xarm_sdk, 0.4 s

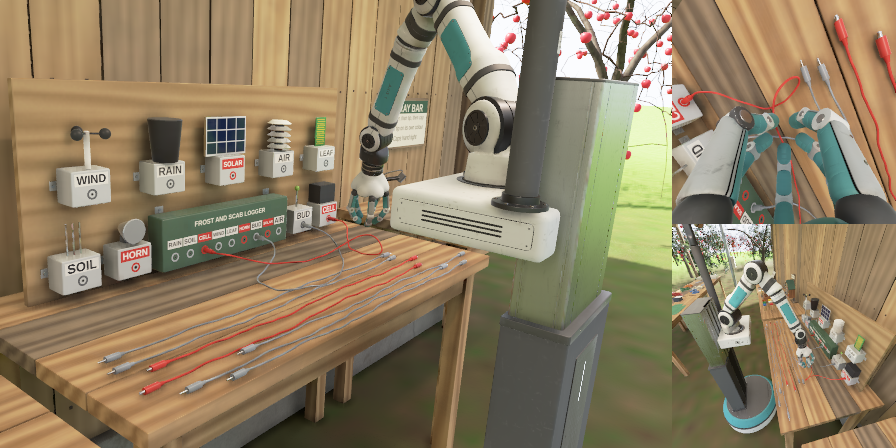R 529 -263 121, 20 -23 -95, -11 96 -26, 30, tips 0 -23 147, 22 -7 147, 14 19 147, -13 18 147, -22 -7 147. Base. Camera -370 1099 514, 58 -78 -25, -79 -60 6
arm.set_servo_cartesian([529.0, -263.2, 120.9, -164.9, 9.6, -170.6])
arm.set_gripper_position(161)
arm.move_thumb(0.0, -23.4, 146.6)
arm.move_index(22.3, -7.1, 146.8)
arm.move_middle(13.5, 18.7, 146.9)
arm.move_ring(-13.2, 18.2, 146.5)
arm.move_little(-22.0, -7.1, 146.5)
base.move(0.0, 0.0, 0.0)

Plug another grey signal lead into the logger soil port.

arm.set_servo_cartesian([499.5, -246.0, 76.2, -170.0, 0.8, -182.8])
arm.set_gripper_position(162)
arm.move_thumb(0.0, -24.2, 147.0)
arm.move_middle(13.5, 18.1, 146.9)
arm.move_ring(-13.3, 18.5, 146.6)
arm.move_little(-22.6, -7.4, 146.5)
base.move(0.3, 0.0, 0.0)
